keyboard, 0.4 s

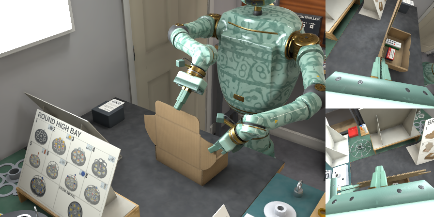R 30 671 1171, -50 71 -49, -72 -1 70, 0. L 148 803 1090, -57 71 42, 59 -1 81, 2. Base. Camera 1000, -2 50 87, 100 4 0

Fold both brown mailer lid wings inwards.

R> d23 f24 w25 L> x2
